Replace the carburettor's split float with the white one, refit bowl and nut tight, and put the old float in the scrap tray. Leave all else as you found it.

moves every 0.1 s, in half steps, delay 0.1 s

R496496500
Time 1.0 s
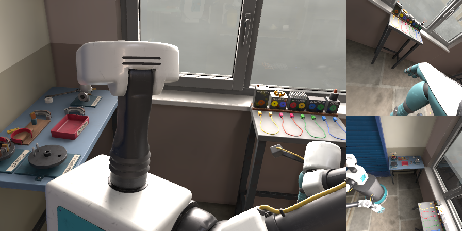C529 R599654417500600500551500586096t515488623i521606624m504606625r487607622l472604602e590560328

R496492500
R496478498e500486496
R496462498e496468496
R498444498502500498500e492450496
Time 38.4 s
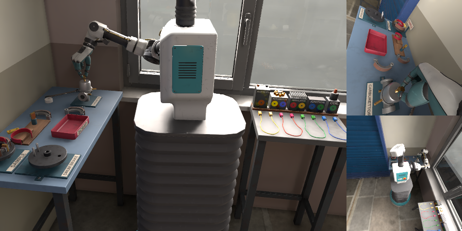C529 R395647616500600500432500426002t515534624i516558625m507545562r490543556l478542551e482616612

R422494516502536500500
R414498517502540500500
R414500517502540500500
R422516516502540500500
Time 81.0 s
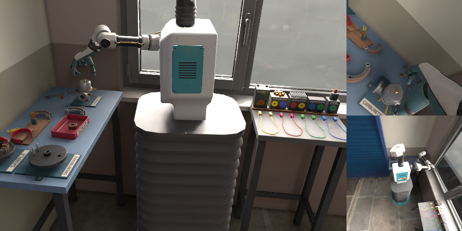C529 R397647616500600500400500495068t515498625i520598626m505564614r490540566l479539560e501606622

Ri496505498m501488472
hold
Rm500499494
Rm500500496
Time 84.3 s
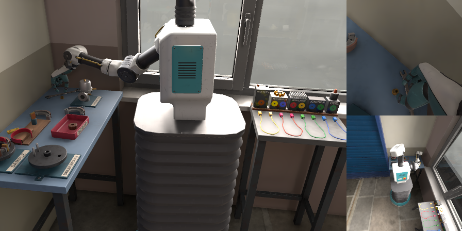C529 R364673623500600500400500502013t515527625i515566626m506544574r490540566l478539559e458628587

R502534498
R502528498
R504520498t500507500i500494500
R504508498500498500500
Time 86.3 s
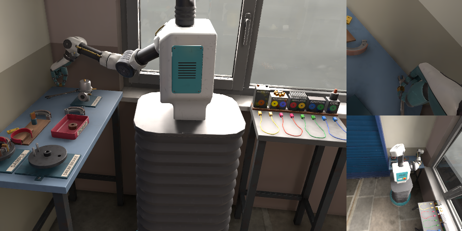C529 R364661623500600500402500480001t515535624i516558625m506544566r490541557l478541553e457623590

R554428486500458500500m500501498r500501499l500501499
R565436482500458500500
R577454482498458500500
R585474479498458500500m500500499r499501499
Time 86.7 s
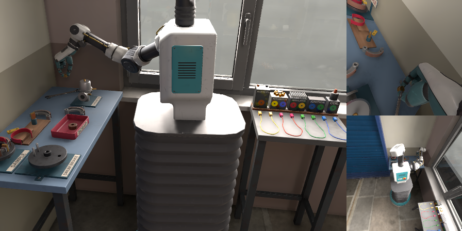C529 R374648621500600501411500454002t515535624i516558625m506545563r490542556l478542551e462620598

R593490477498458498500
R595496475500458498500
R583500477498462498500
R565506482498470500500
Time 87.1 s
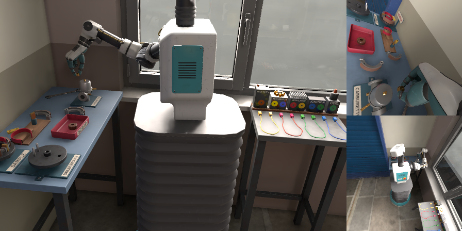C529 R390646617500600501427500432002t515535624i516558625m507545563r490542556l478542551e477618609

R542508487498482500500
hold
R506500496
hold
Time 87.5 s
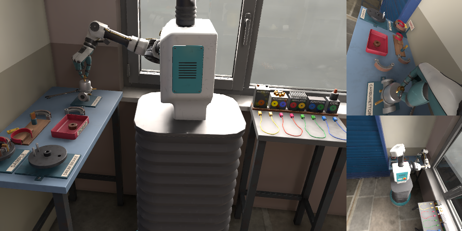C529 R397648615499600500435500424002t515535624i516558625m507545563r490542556l478542551e486615615

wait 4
R502498498
hold
hold
R500498500
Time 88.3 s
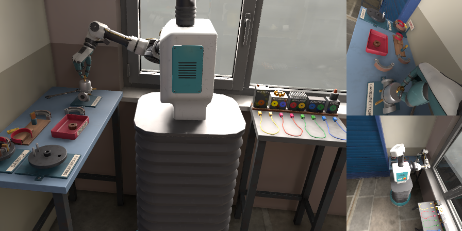C529 R397648616500600500435500424002t515535624i516558625m507545563r490542556l478542551e486615615

hold
R500502500
R502504500
R502508498
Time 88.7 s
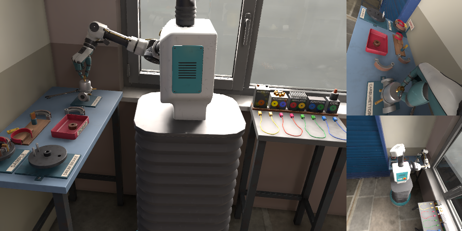C529 R397649616500600500435500424002t515535624i516558625m507545563r490542556l478542551e486615614

R502508498
R502510498
R502508498
R502504498
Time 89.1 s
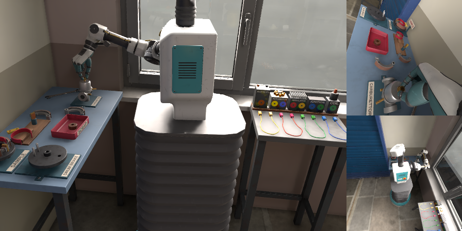C529 R397651616500600500435500424001t515535624i516559626m507545563r490542556l478542551e486616614

hold
hold
R502500498500516500500
R502500498500534500500
R502500500500560498500
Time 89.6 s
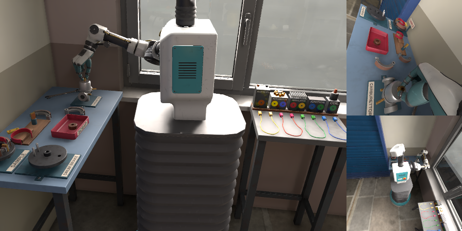C529 R397651616500600500431500428001t515535624i516558625m507545563r490542556l478542551e489615615

R502500500500576498500
R502498500500586500500
R502498498500586502500
R502500498500586502500
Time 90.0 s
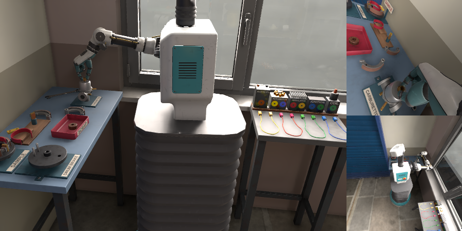C529 R397651616501600500408501461001t515535624i516559625m507545563r490542556l478542551e498611619

R500500496500594500500
R500500498500604500500t501512496i502487496r500501500
R500496496500594500500t501505499i501495499
R502496494502572500500t500499500i500501500r500499500
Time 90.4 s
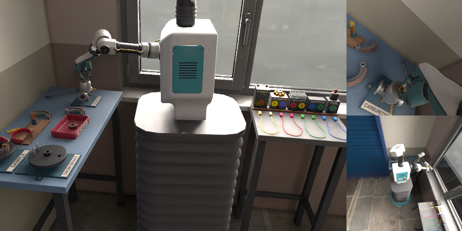C529 R397651616500600499402500519002t515535624i516558625m507545563r490542556l478542551e500618616

R496496484502554500500t500498500i499503500r500499500
R491496472502546500500t501496500i499505500
R495494468500534500500t501495500i499505500m500499504r500500503l501498502
R505494476i500503500r500499504l500499503
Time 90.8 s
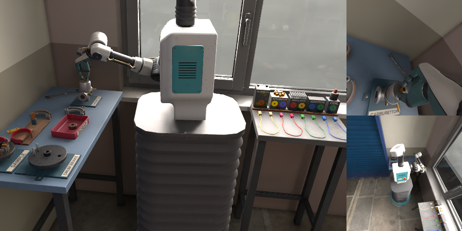C529 R396651613500600500420500559007t515532625i515563626m507545563r490542556l478542551e489638597

R524496505t500498500m500499508r500499507l501498505
R539498535m500500505l500499504
R524496551r500500504
R493498548i499496499m500500502r500500502l500500502
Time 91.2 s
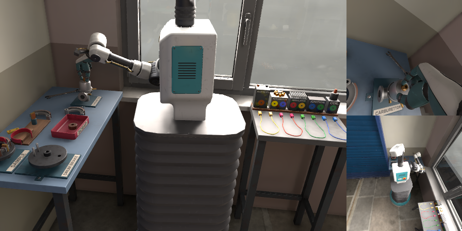C529 R399651613499600500422499562012t515529625i516569626m507543570r490541563l478540556e493635602

R460496511m500500502r500500502
R449496468m500500502l501500502
R476496445m500500502
R510496446r500500501
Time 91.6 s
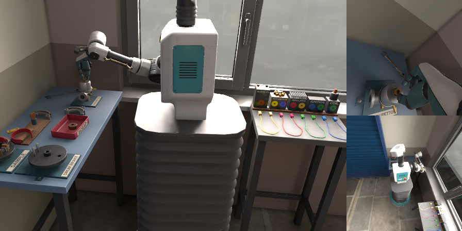C529 R395651618500600500422500563013t510527625i515565626m507544572r490541565l478539558e488636600

R542498485t505505499m499500502
R551498526t501502500
R526496549m500500501
R493498548t499500500
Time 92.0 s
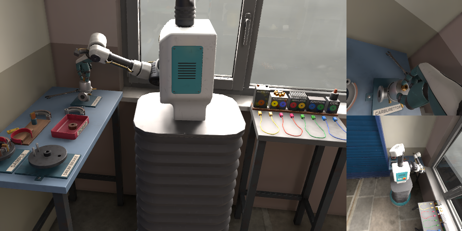C529 R399651613499600500422499562012t516529624i516569626m506543574r490541566l479539559e493635602

R460496509
R451496469
R474496445
R510496446t506502500
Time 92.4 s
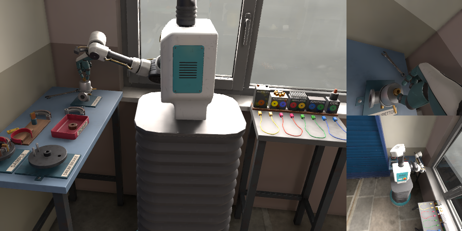C529 R395651618500600500422500563012t510527624i515565626m507543575r490541566l479539559e488636600

R540496485
R551498526
R526496549
R493498548
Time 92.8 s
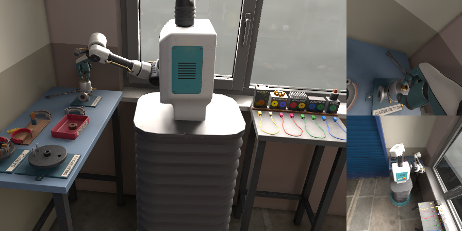C529 R399651613499600500422499562012t515529624i516569626m507543575r490541566l479539559e493635602

R462496511i500497499
R451498469i500499500
R474498445
R508496446
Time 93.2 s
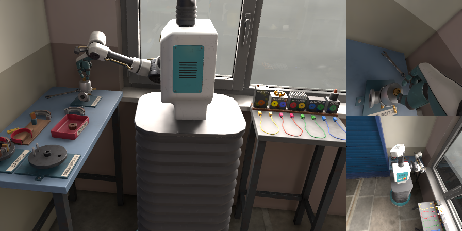C529 R396651618500600500422500563012t511527624i515564625m507543575r490541566l479539559e488636600

R540496487
R553498526
R528496549
R493498548t499500500
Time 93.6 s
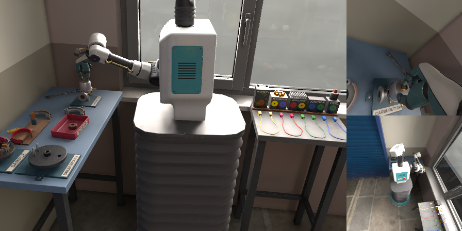C529 R399651613499600500422499562012t515529624i516568626m507543575r490541566l479539559e493635602

R460496511i500497499
R449498470
R476498445
R510496446t506502500i500501500
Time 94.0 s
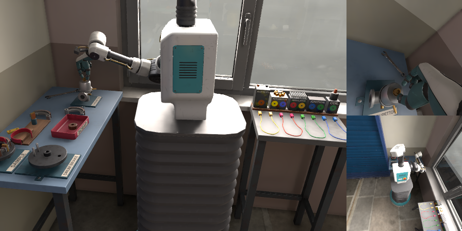C529 R395651618500600500422500563012t510527624i515564625m507543575r490541566l479539559e488636600

R542496485t506505499
R551498526t502502500
R526496549t500501500
R493498548t499500500i499496499
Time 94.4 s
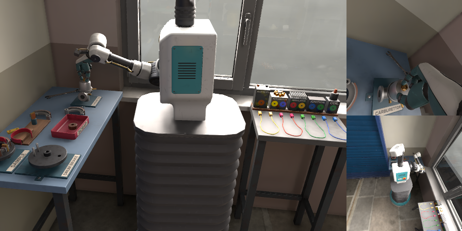C529 R400651615500600500422499562012t516529624i516569626m507543575r490541566l479539559e496632606

R460496511
R449496470
R474496445
R510496446t506502500
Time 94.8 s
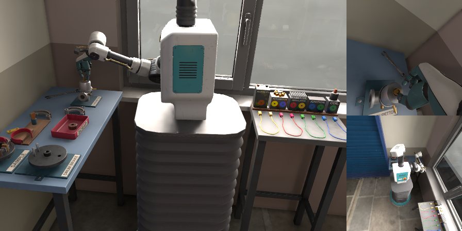C529 R395652618500600500422500563012t510527624i515565625m507543575r490541566l479539559e488636600

R542498485t507505500
R551498526t502501500
R526496549
R493498548t499500500
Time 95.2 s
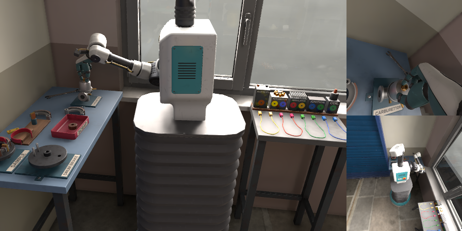C529 R399651613499600500422499562012t516529624i516569626m507543575r490541566l479539559e493635602

R462496511i500497500
R451496469i500499500
R474496445
R508496446
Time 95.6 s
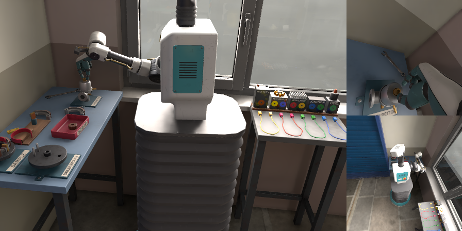C529 R396652618500600500422500563012t510527624i515565625m507543575r490541566l479539559e489636600

R540498485t505504500
R551498526t501501500
R528498549
R493498548
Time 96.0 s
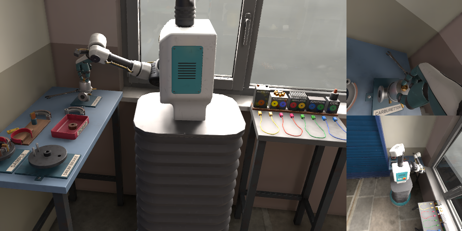C529 R400651615500600500422499562012t515529625i516569626m507543575r490541566l479539559e496632606

R462496511
R449496470
R474498445
R510496446
